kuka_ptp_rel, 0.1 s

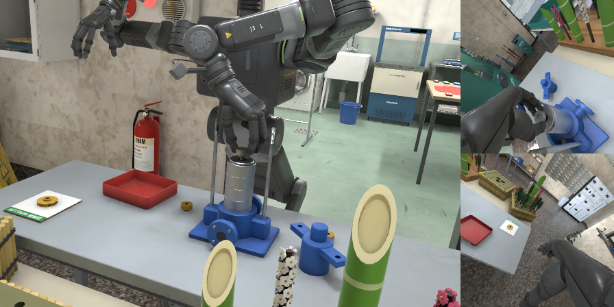R joints 116 96 -72 140 -86 91 -136, 291 -341 323, 0 0 -100, 100 0 0, 96, tips 15 -12 123, 21 106 124, 4 106 125, -13 107 122, -28 104 102. L joints 117 30 -121 94 95 -106 142, 464 247 201, -15 0 -99, -2 -100 0, 17, tips 15 -31 124, 24 -63 125, 5 -62 125, -10 -42 56, -22 -41 51. Torso joints 277. Base. Camera 1181 615 455, -83 -46 -31, -50 86 7

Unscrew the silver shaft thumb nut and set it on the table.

L: PTP_REL {A1 0.06, A2 -1.06, A3 -2.12, A4 -4.60, A5 6.69, A6 -0.32, A7 6.73}
L: GRIP(1.6)
